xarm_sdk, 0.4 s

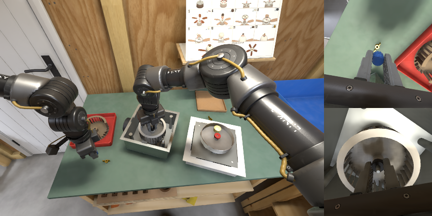R 538 48 77, 0 0 -100, 45 -90 0, 20. L 392 266 114, 0 0 -100, 87 49 0, 21. Base. Head 0 47. Camera 130 0 649, 68 0 -73, 0 -100 0
right.set_servo_cartesian([537.5, 47.7, 77.1, -180.0, 0.1, 26.4])
right.set_gripper_position(157)
left.set_servo_cartesian([392.4, 265.6, 113.9, -180.0, -0.1, 119.4])
left.set_gripper_position(159)
base.move(0.0, 0.0, 0.0)
head.move(0.1, 46.9)

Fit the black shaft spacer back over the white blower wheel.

right.set_servo_cartesian([537.7, 47.8, 76.5, -179.9, 0.1, 26.4])
right.set_gripper_position(327)
left.set_servo_cartesian([392.5, 265.8, 113.8, -180.0, 0.0, 119.4])
left.set_gripper_position(0)
